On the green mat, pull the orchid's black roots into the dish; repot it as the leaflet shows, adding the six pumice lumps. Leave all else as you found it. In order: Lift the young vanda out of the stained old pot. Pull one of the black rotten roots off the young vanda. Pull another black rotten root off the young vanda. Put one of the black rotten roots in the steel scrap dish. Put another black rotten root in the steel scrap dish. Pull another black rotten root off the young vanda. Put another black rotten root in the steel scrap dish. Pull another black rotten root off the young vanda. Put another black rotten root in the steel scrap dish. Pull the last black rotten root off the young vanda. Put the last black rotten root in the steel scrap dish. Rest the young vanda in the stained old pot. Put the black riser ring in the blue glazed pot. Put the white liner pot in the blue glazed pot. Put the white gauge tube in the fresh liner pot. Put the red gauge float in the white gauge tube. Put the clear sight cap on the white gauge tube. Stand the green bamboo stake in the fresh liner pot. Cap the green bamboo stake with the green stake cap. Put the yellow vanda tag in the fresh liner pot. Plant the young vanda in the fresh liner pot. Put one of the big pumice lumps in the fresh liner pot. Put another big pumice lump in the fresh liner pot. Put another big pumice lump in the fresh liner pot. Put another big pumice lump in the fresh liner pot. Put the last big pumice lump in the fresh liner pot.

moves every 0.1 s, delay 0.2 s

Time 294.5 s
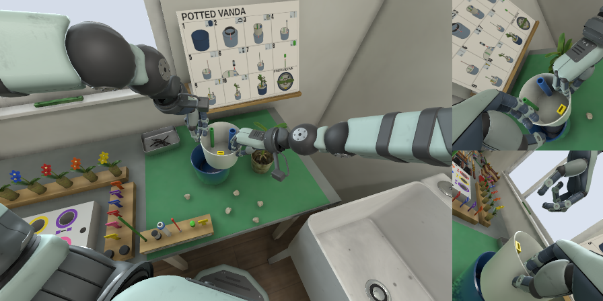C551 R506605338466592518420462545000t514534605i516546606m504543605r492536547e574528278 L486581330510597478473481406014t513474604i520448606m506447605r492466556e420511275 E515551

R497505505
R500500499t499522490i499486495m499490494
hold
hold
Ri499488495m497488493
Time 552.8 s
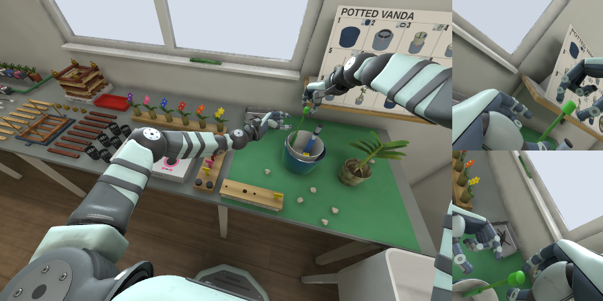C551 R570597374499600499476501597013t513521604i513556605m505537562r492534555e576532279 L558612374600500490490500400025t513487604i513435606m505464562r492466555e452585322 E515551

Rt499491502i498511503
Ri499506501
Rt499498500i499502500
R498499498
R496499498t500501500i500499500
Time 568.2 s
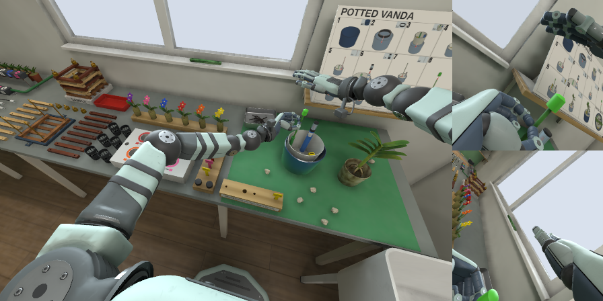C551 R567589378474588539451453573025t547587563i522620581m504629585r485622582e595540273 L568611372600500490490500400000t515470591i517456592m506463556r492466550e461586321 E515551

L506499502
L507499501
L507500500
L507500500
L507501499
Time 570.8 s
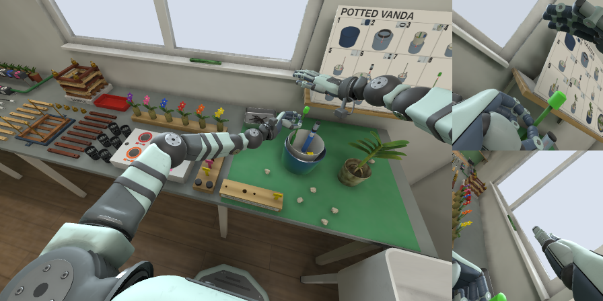C551 R567589378474588539451453573025t547587563i522620581m504629585r485622582e595540273 L570612375600500491491500400000t515470591i516456592m506463555r492464548e465588320 E515551

R494513498
R490527497501500500500
R488533496
R489530497
R493521498 L499499498
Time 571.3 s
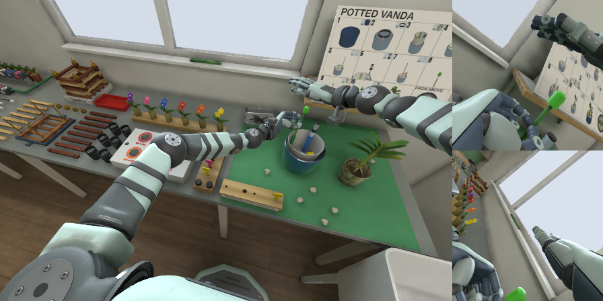C551 R564599377474588539451453573025t547587563i522620581m504629585r485622582e595543275 L570612375600500491491500400000t515470591i516456592m506463555r492464548e465587320 E515551

R497513498
R499510498
R499509498
R499504499
hold
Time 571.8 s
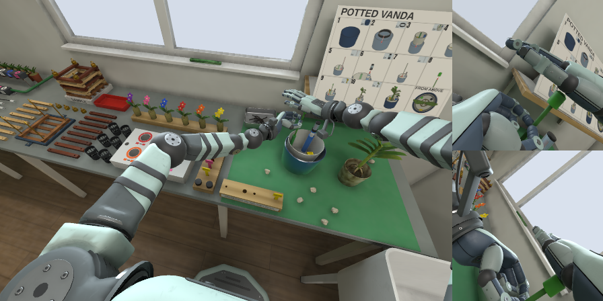C551 R563608376474588539451452573025t547587563i522620581m504629585r485622582e595547277 L570612374600500491491500400000t515470591i516456592m506463555r492464548e465587321 E515551

hold
hold
hold
R499503499500500499500
R499507499
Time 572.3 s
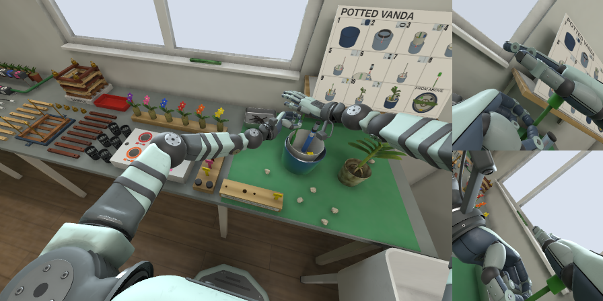C551 R563608377474588539451452573025t547587563i522620581m504629585r485622582e595547277 L570612374600500491491500400000t515470591i516456592m506463555r492464548e465587320 E515551

R499505499
hold
R499499499
hold
R499500499
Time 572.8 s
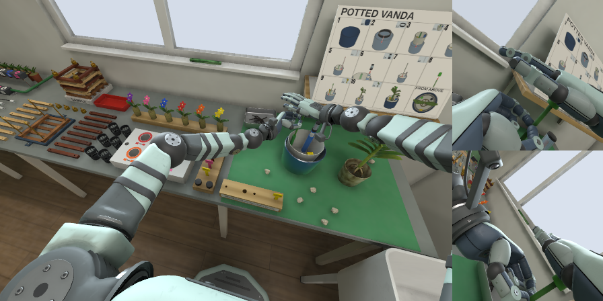C551 R563610377474588539451453573025t547587563i522620581m504629585r485622582e595548278 L570612374600500491491500400000t515470591i516456592m506463555r492464548e465588320 E515551

R499501499
R499502499499499500500
hold
hold
hold
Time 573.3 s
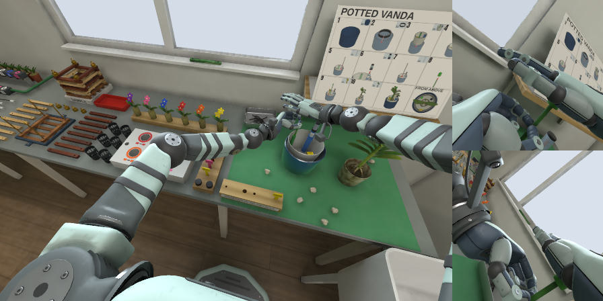C551 R563611377474589538450454573025t547587563i522620581m504629585r485622582e595549278 L570612374600500490490500400000t515470591i516456592m506463555r492464548e465588320 E515551

R499503499
R499505499
R499504499
hold
hold
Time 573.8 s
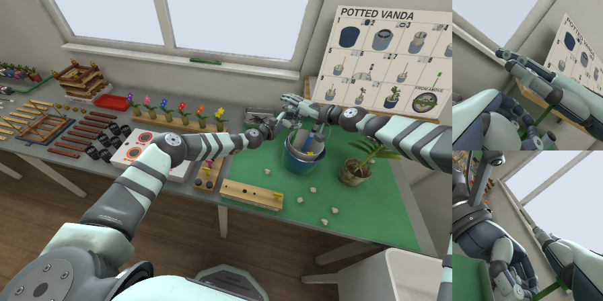C551 R563611377474589539450454573025t547587563i522620581m504629585r485622582e595549279 L570612374600500490490500400000t515470591i516456592m506463555r492464548e465588321 E515551

R500503498
R501503498
hold
R501503498500501501500
hold
hold
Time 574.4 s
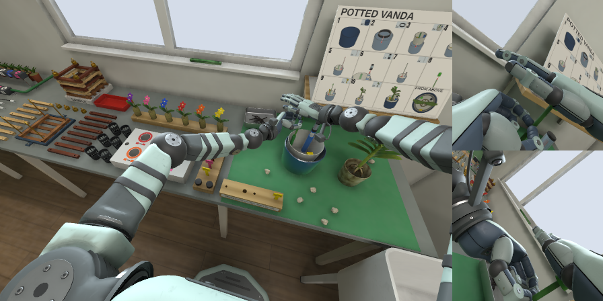C551 R563611377474589539450454573025t547587563i522620581m504629585r485622582e595549279 L570612374600500490490500400000t515470591i516456592m506463555r492464548e465588321 E515551

R500505498
R500507498500500501500
R501509498
R501510498
R501510498499500501500
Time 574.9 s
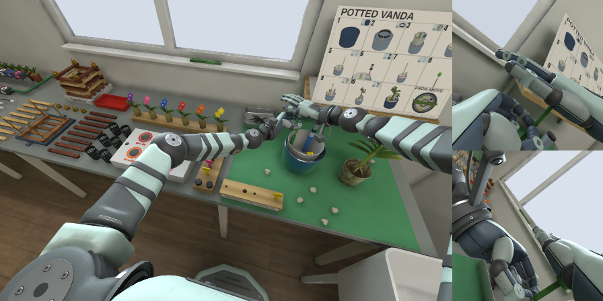C551 R563611377474588539450453573025t547587563i522620581m504629585r485622582e595550279 L570612375600500491491500400000t515470591i516456593m506463555r492464548e465588321 E515551

R501510498 Lt500495498i501505497
hold
R501510498
hold
hold
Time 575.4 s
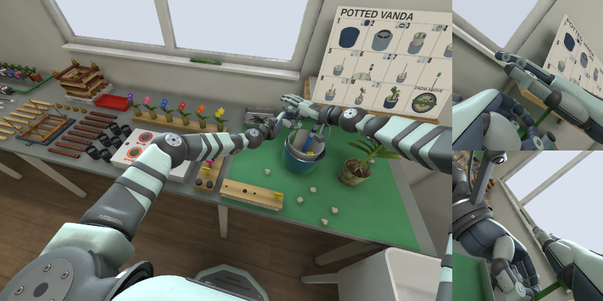C551 R563612377474589539450454573025t547587563i522620581m504629585r485622582e595550280 L570612375600500491491500400000t515470591i516456593m506463555r492464548e465588321 E515551

R501512498
R502514498499500502500
R502516498498500502500
R502516498
R502517498
hold
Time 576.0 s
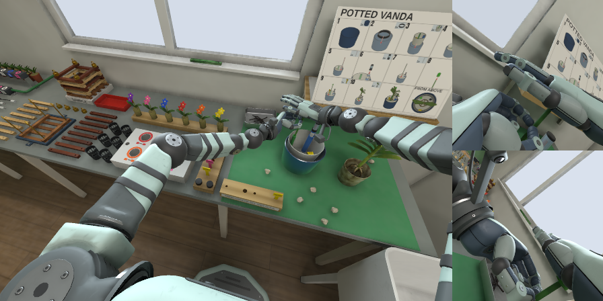C551 R563612378474589538450454573025t547587563i522620581m504629585r485622582e595550280 L570612375600500491491500400000t515470591i516456593m506463555r492464548e466588321 E515551

hold
R503519498498501503500
R503522498
R503522498
hold
R503522498 L501501500500500500500i501506496
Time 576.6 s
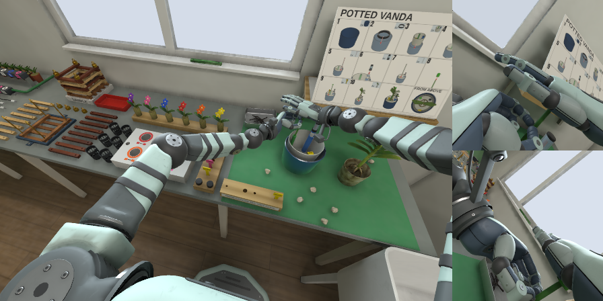C551 R564612378474589539451454573025t547587563i522620581m504629585r485622582e595551281 L570611376600500491491500400000t514469591i516456592m506463555r492464548e466588322 E515551

Lt501497499
R503521498
R502515498 L501501501
R501509498499500502500 Li500503498
R500502498 Lt500496498
R499497498501500501500 Lt500498499i500501499
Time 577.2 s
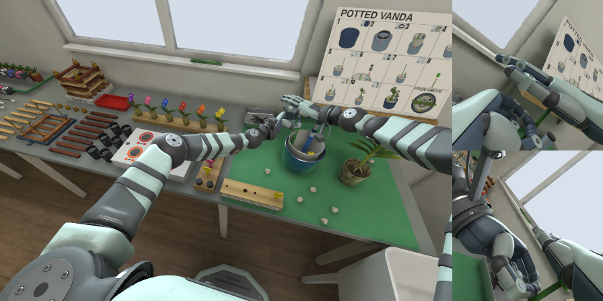C551 R564612378475589538450454574025t547587563i522620581m504629585r485622582e595550280 L570612375600500491491500400000t515468590i516459591m506463555r492464548e466588322 E515551

R498496498 Lm500500501r500501501
Lr500501502
Lm500501502
Lr500500502
Lt500499499
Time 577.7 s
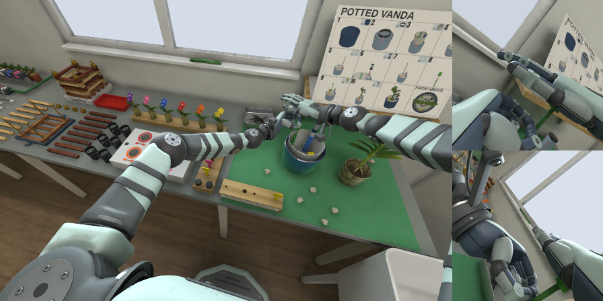C551 R563611377474589538451454574025t547587563i522620581m504629585r485622582e594548278 L570612375600500491491500400000t514467590i516458591m506463555r492465549e465587320 E515551

hold
R499492499
R499479499501500500500
R499470498
R499468498 L499499498
R499476498 Lt501498500
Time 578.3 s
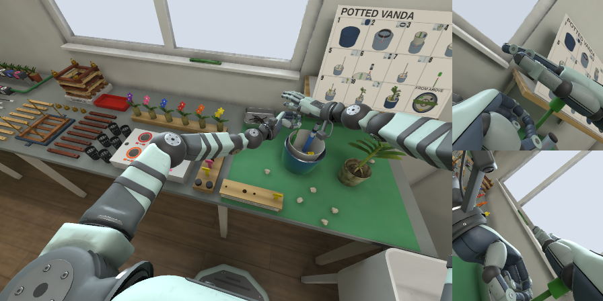C551 R563605377474588539451453573025t547587563i522620581m504629585r485622582e594544276 L570612374600500491491500400000t514468590i516458591m506464556r492465551e464587320 E515551

R499489499
R499498499
hold
hold
R501495496 L498498499m500500501
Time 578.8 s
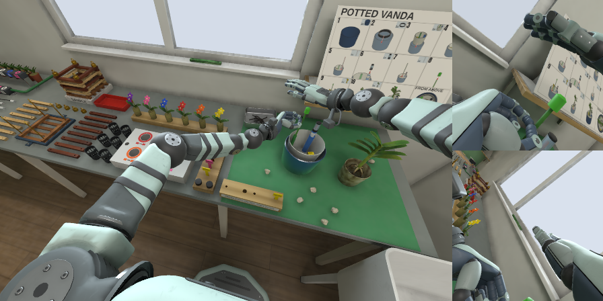C551 R563597377474588539451453573025t547587563i522620581m504629585r485622582e594541275 L570612375600500491491500400000t515468590i516458591m506464556r492465551e465588320 E515551

R504490494 L497497499t499505501i499494501m500500502r500501502
R506489493 L496496498t499512501i498484501m500500504r500501504
R507490492e508500494 L496495498t499516501i497480500m500500504r500501504
R510492488e511500490 L497490499m500500504r500500503
R514494484500500501500e511498488 L497483499i499492500
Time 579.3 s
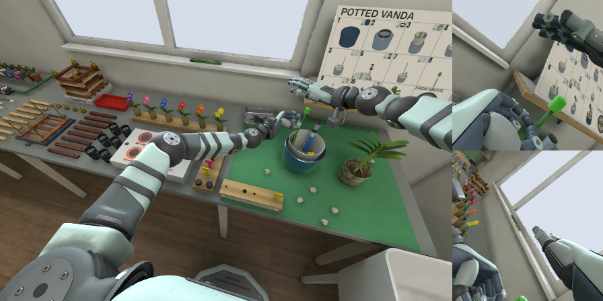C551 R565594375474588539451453573025t547587563i522620581m504629585r485622582e596539272 L569611374600500491491500400005t514474591i515449592m506464559r492466553e463586321 E515551

R515496482 L497479498t500503499
R515496482 L498480498
R515496482 L501487498
R515496482 L504493498
R515496482 L507496498
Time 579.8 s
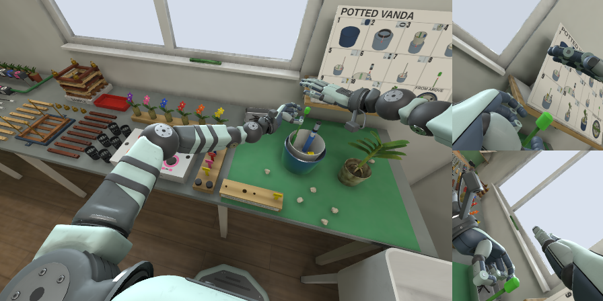C551 R573591366473588539451452573025t547587563i522620581m504629585r485622582e603536263 L568602374600500491491500400021t513484590i514438592m506464562r492466555e461580322 E515551

R514496483 L507496499
R508497489
hold
L498499499
hold
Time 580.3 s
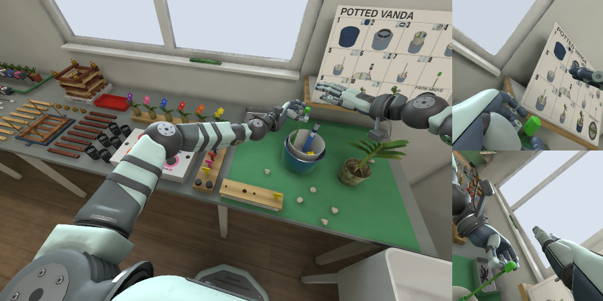C551 R580589359473588540451452573025t547587563i522620581m504629585r485622582e606535257 L571600374600500491491500400021t513484590i514437592m506464562r492466555e463580322 E515551

hold
hold
hold
L499499498
hold
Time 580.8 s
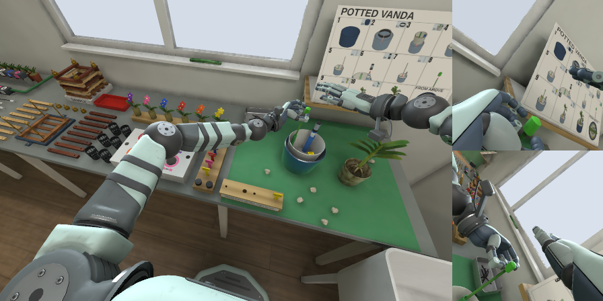C551 R580589359473588539451453573025t547587563i522620581m504629585r485622582e606535257 L572600374600500491491500400021t513484590i514437592m506464562r492466555e463580322 E515551

hold
Lt500499501i500502500
Lt501495500i501505500
hold
Li501505500
Lt500498500i500505500
Lt500498500i500505500
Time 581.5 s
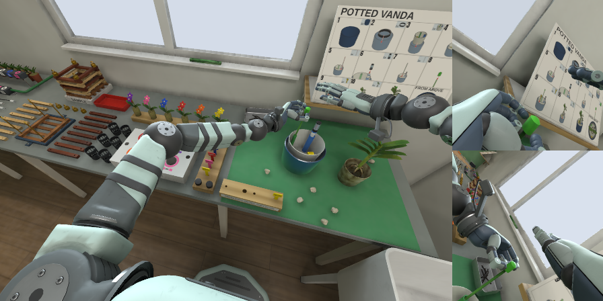C551 R580589359473588539451453573025t547587563i522620581m504629585r485622582e606535257 L572600374600500491491500400014t514480590i514442592m506464562r492466555e463580322 E515551

Lt500498500i500505500
Lt500497500i500505500
Lt500497500i500505500
Lt500496500i500505500
Lt500496500i501505500
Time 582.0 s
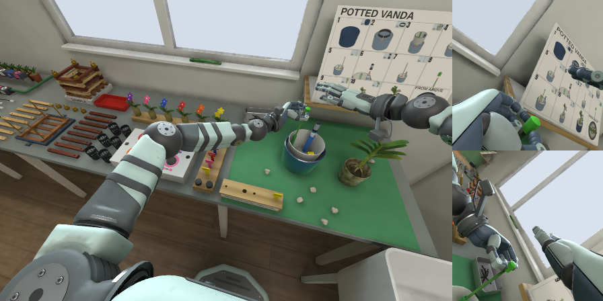C551 R580589359473588539451453573025t547587563i522620581m504629585r485622582e606535257 L572600374600500491491500400007t514476590i515450592m506464562r492466555e463580322 E515551

Lt500500499i500502499
Lt501498498i501503497m500500498r500500498
Lt500498498m500500497
Lt501496499i501504498r500500497
Lt500497499m500500497
Lm500500497r500500498
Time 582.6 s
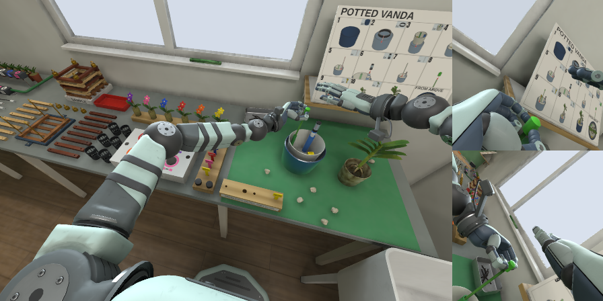C551 R580589359473588539451453573025t547587563i522620581m504629585r485622582e606535257 L572600374600500491491500400005t515475590i516451591m506464560r492466554e463580322 E515551

Lr500500498
hold
L498499499m500499498r500499498
L498499500
hold
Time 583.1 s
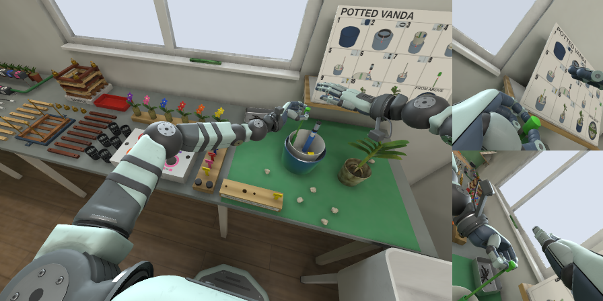C551 R580589359473588539451453573025t547587563i522620581m504629585r485622582e606535257 L572600374600500491491500400004t515474590i516451592m506463557r492466550e463580322 E515551

hold
hold
L498496499
L498492498
L498490499
L499490499
